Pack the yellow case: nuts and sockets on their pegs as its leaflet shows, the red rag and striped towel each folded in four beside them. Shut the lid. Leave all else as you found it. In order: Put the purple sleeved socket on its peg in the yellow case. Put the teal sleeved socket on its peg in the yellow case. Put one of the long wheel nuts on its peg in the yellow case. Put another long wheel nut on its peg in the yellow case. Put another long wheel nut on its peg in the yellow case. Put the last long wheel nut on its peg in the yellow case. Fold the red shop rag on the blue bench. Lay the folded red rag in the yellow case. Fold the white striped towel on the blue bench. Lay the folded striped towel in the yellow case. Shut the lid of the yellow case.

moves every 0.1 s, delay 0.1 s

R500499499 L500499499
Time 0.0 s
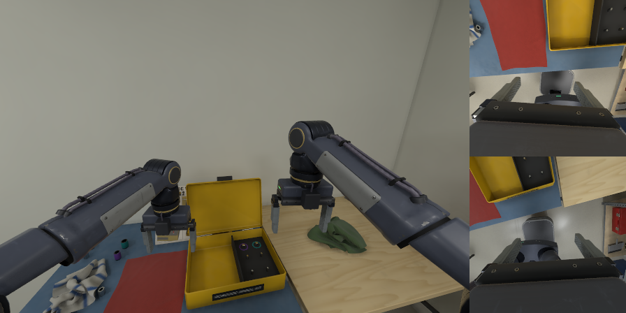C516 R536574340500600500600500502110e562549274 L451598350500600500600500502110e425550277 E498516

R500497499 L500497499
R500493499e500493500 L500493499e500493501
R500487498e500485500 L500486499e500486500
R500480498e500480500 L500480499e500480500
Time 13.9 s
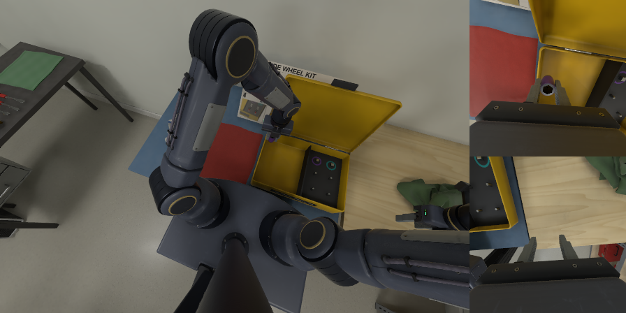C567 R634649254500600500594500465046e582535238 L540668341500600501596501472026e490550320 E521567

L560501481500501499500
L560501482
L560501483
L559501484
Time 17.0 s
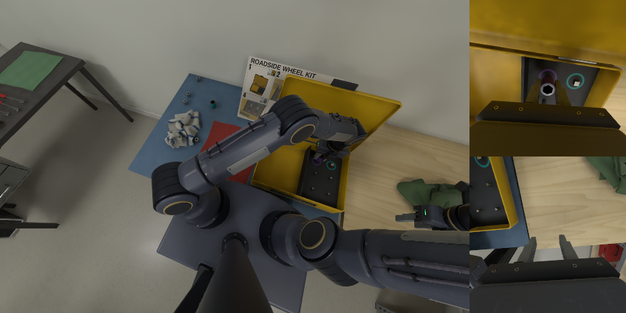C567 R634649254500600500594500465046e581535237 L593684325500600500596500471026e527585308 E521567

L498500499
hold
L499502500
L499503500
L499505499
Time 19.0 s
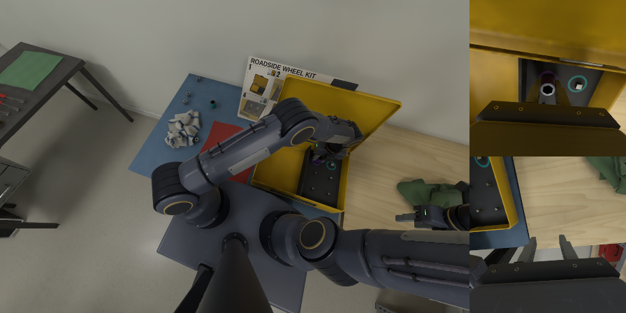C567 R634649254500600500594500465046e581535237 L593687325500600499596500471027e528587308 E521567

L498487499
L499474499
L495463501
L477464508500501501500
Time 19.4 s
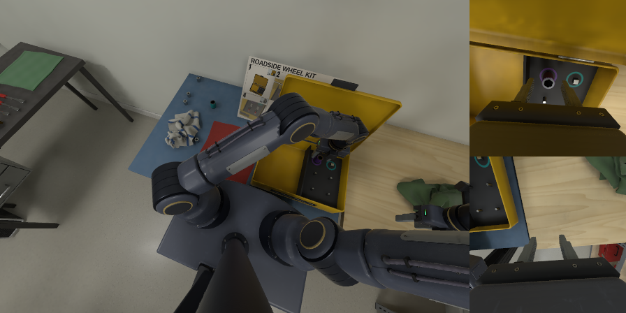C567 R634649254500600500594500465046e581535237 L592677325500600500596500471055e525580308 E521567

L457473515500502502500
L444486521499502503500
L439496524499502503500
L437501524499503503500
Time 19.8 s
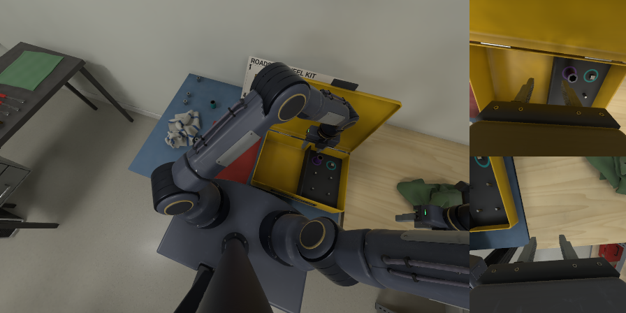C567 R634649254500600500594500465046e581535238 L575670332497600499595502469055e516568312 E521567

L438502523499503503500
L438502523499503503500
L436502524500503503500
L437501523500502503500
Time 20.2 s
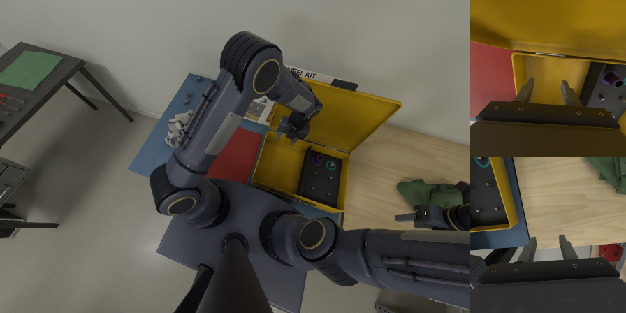C567 R634649254500600500594500465046e581535237 L548671343494600498593505464055e502559320 E521567

L436501524499502504500
L438501524499503504500
L438502525499503503500
L439502527499502503500
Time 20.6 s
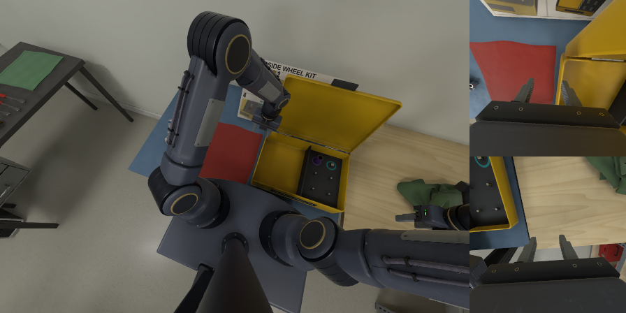C567 R634649254500600500594500465046e582535237 L522672353489599497591509460055e488554326 E521567

L441502531499503503500
L444502536500503503500
L448502540500503503500
L452502545499503504500
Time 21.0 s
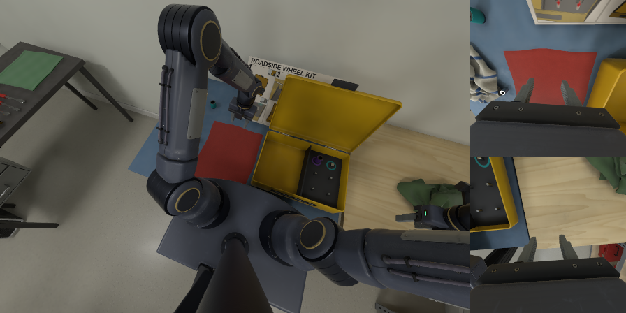C567 R634649254500600500594500465046e582535238 L495673371484599497589513456055e472554334 E521567

L457503548499502504500
L461503553500502503500
L465502556500503503500
L469502559500503503500
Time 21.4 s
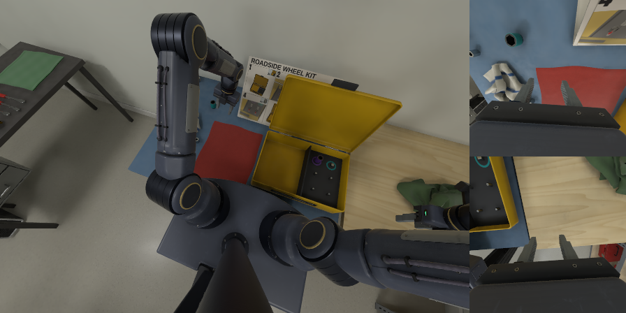C567 R634649254500600500594500465046e582535237 L480674390480598496587516453055e467560341 E521567

L472503560500503503500
L474503558500503503500
L475503555500502503500
L479502546500502502500
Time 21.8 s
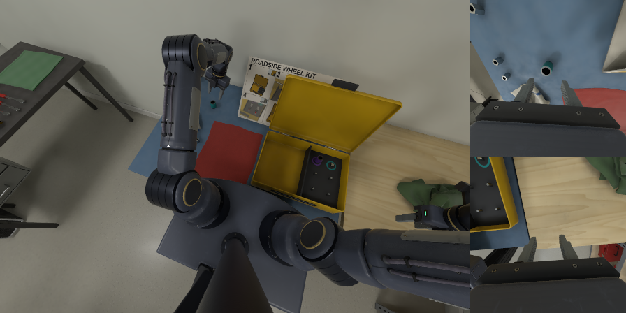C567 R634649254500600500594500465046e582535237 L467676418475597495584519449055e464582354 E521567

L485502535
L493501518501501501500
hold
hold
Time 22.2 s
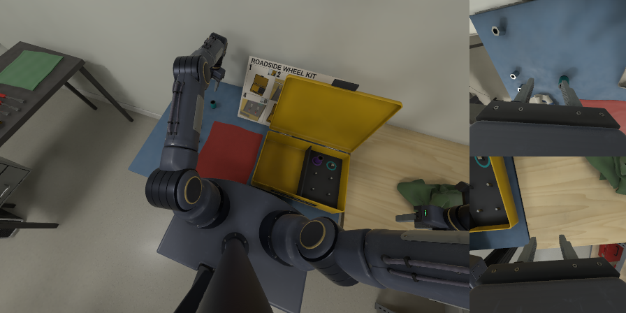C567 R634649254500600500594500465046e582535237 L463676428474596496583520447055e464594357 E521567

L500499499
hold
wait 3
L500499498
hold
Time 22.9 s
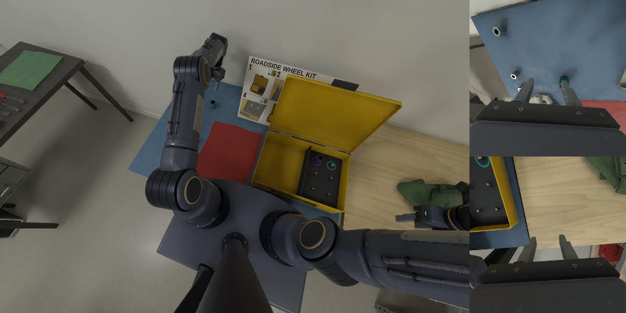C567 R634649254500600500594500465046e582535237 L463676428473596496583521448055e464594357 E521567

L500499499
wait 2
L501506489504494494500
L503512478508488487500
L504514472510485482500
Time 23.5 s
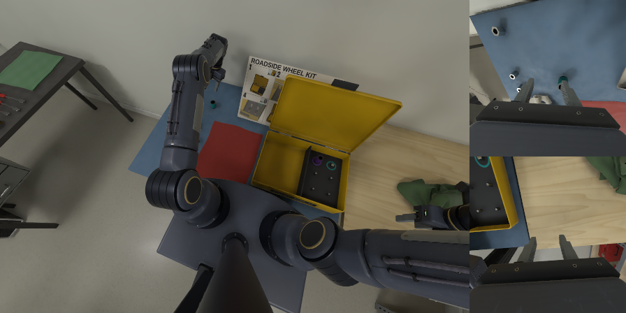C567 R634649254500600500594500465046e582535237 L463678426477597497585519451055e462590356 E521567

L505517472510484481500
L504521478507488486500
L502524486504493492500
L501528493
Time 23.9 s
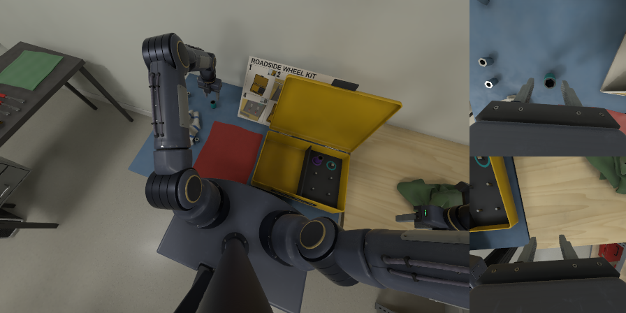C567 R634649254500600500594500465046e582535237 L465685416500600508596503471055e451577352 E521567

L500527497
L500516498
L499505499
hold
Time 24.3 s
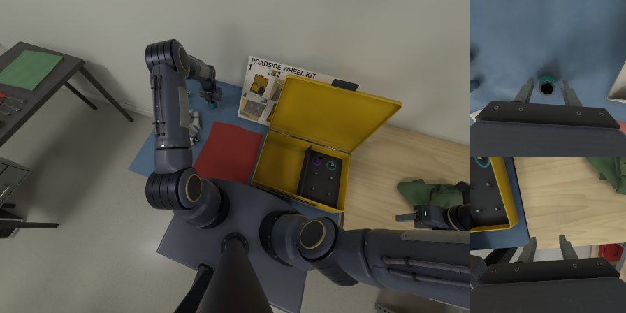C567 R634649254500600500594500465046e582535237 L466696414503600510597500474055e451582354 E521567

hold
L499480501
L497461504500500501500
L491458511498502508500
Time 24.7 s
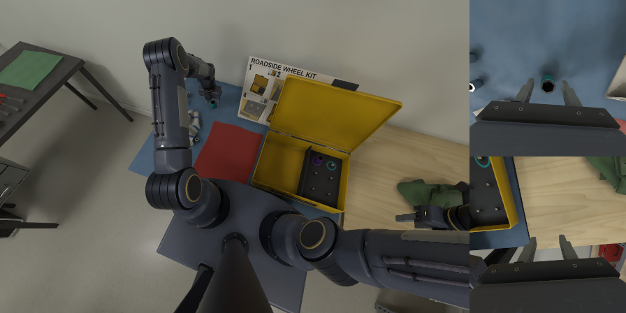C567 R634649254500600500594500465046e582535237 L465691414502599510596500474055e450580353 E521567

L485465517495504517500
L482475523493505524500
L481482526493505526500
L483487523494505523500
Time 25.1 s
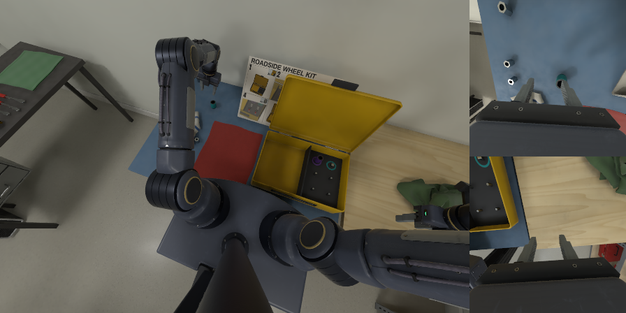C567 R634649254500600500594500465046e582535237 L458676424472596502590527466055e462584354 E521567

L486491517496504518500
L492495508498502510500
hold
L499499499
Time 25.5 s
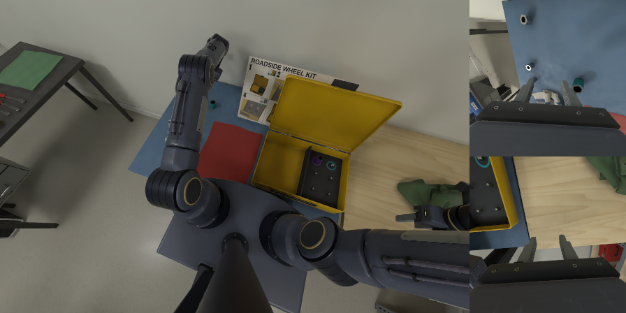C567 R634649254500600500594500465046e582535237 L454674429457590500584540462055e467593357 E521567

hold
hold
L505506492502499493500
L510512483504497485500
L515514476506495479500
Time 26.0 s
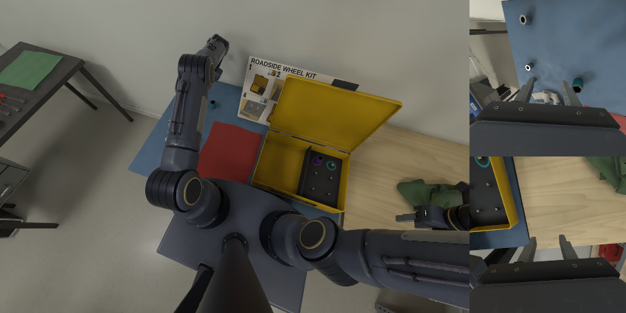C567 R634649254500600500594500465046e582535237 L455675428460592500585537463055e466591356 E521567

L518516474507495476500
L517517475506495476500
L514517479505496479500e465488494
L509520486504498487500
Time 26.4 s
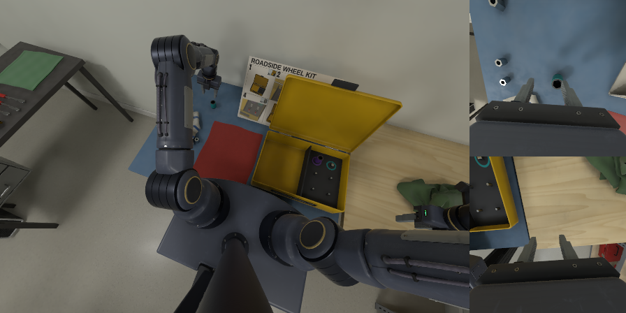C567 R634649254500600500594500465046e582535237 L463683417495600508596507472055e451576352 E521567

L504524493502499495500
L502526497
L500523498
L499513499
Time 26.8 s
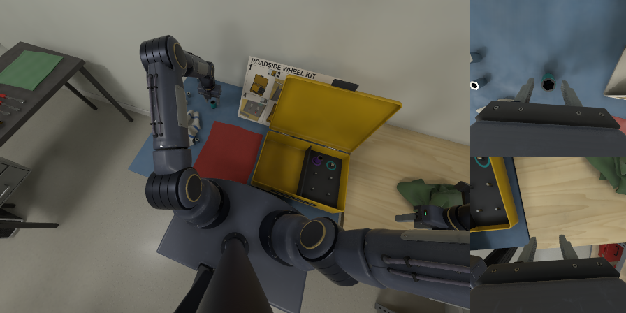C567 R634650254500600500594500465046e582535237 L465693414503599510596500474055e449580353 E521567

L499504499
hold
hold
L499480501
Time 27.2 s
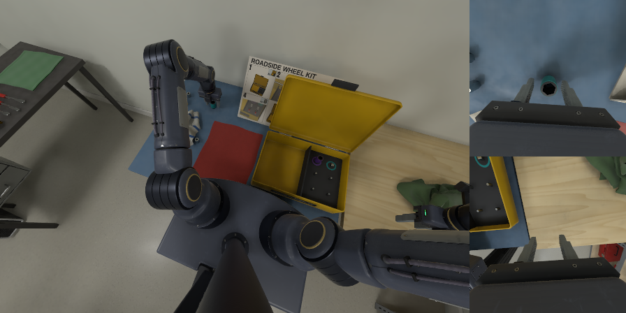C567 R634649254500600500594500465046e582535237 L465696414503599510596500474055e450582354 E521567

L497462504499500501500
L492459510497502509500
L486467517495504517500
L483475523493505523500
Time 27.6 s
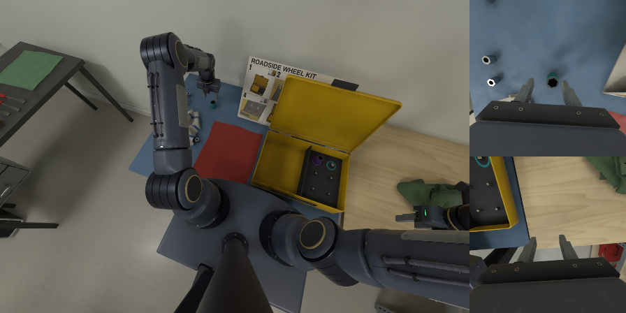C567 R634649254500600500594500465046e582535238 L463682418494600508596508472055e451577352 E521567

L480481526492505526500
L483487522494505523500
L486490517496504518500
L491495509498502511500
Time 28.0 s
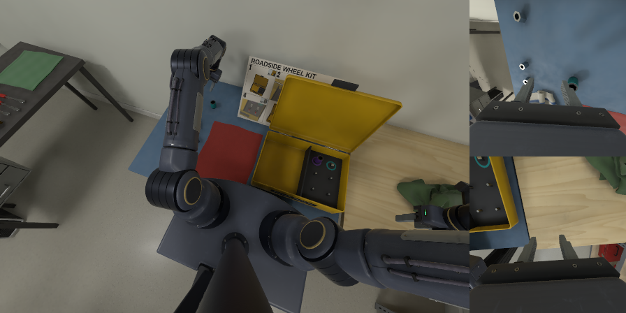C567 R634649254500600500594500465046e582535237 L455674428459591500585538462055e466592356 E521567

L497498502
hold
L500499499500500500500
L499500499
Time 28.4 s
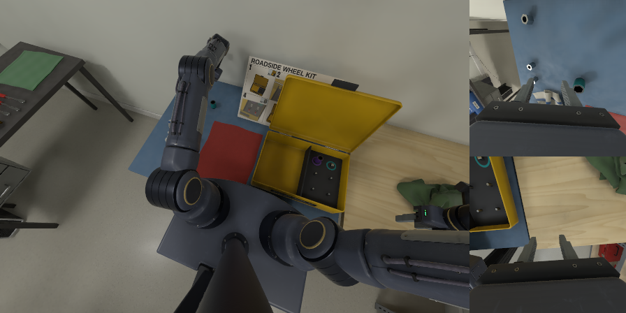C567 R634649254500600500594500465046e582535237 L454674429456590499583540462055e467594357 E521567

hold
hold
L500499499
L501500498500500498500
L505505491502499492500
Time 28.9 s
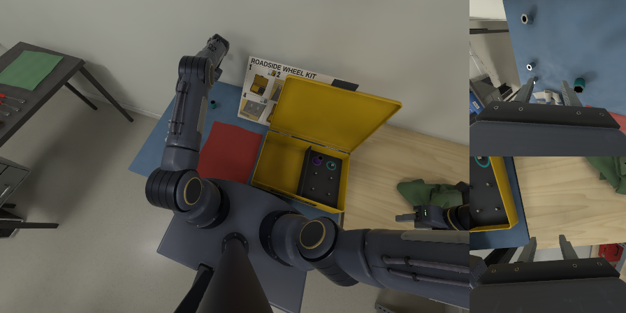C567 R634649254500600500594500465046e582535237 L454674429456590499583540462055e467594357 E521567

L510511483504497486500
L515514477506496480500
L519516474507495476500
L517516476507495476500
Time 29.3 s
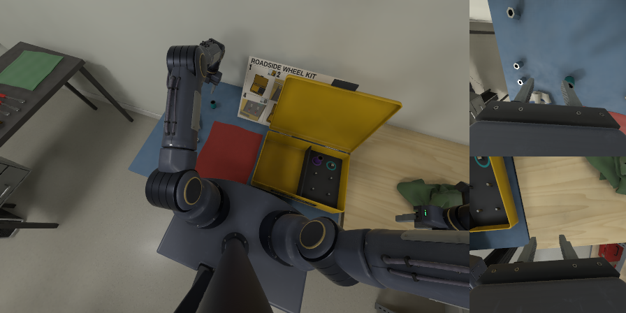C567 R634650254500600500594500465046e582535237 L458679423474596503591526466055e461583354 E521567

L515517480506495479500
L510520486503497487500
L505523491501499494500
L502525496
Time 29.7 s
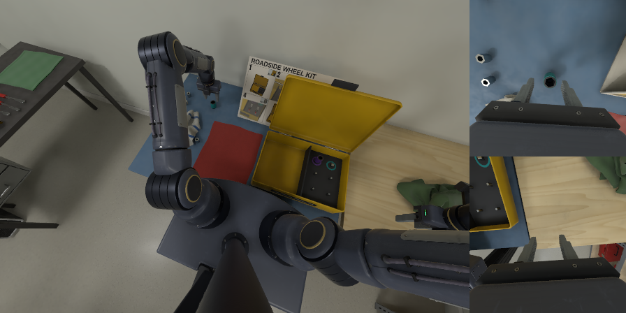C567 R634649254500600500594500465046e582535237 L465686415502600510596501474055e450576352 E521567

L500523498
L499514499
L499505499
hold
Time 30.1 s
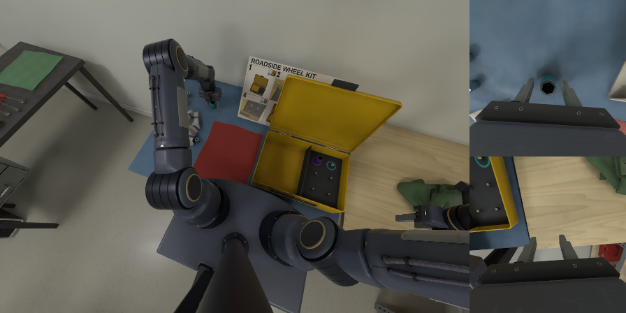C567 R634649254500600500594500465046e582535237 L465696414503599510596499474055e449582354 E521567

hold
L500499499500500500460
L500499499500500500460
L500499499500500500460
hold
L499499500500500500460
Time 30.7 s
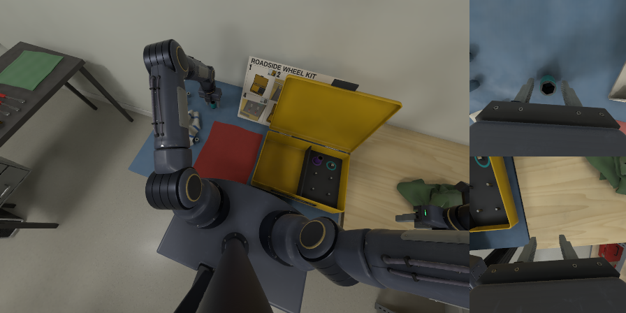C567 R634649254500600500594500465046e582535237 L465696414503599510596499474046e450582354 E521567

L499499500500500500461
hold
L500499499
hold
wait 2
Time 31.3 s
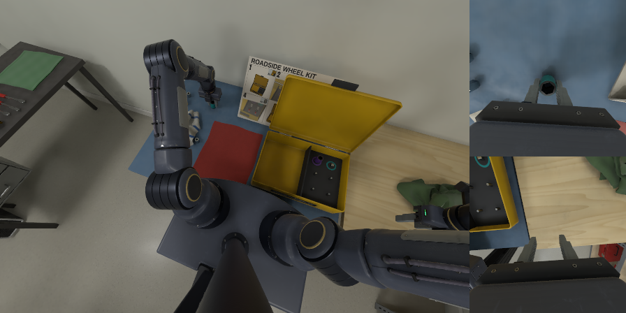C567 R634649254500600500594500465046e582535237 L465696414503599510596500474031e450582354 E521567

hold
L500496499
L500479499
L500460499
L503445495
L510443488
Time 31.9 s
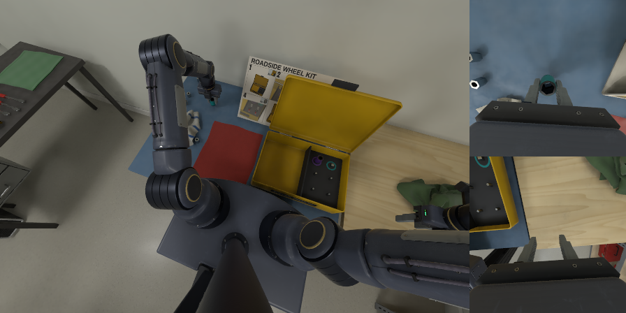C567 R634649254500600500594500465046e582535237 L465685413503599510597500474031e449572349 E521567

L523455475500502500500
L535473462500504500500
L542488455500505500500
L544496454500505500500
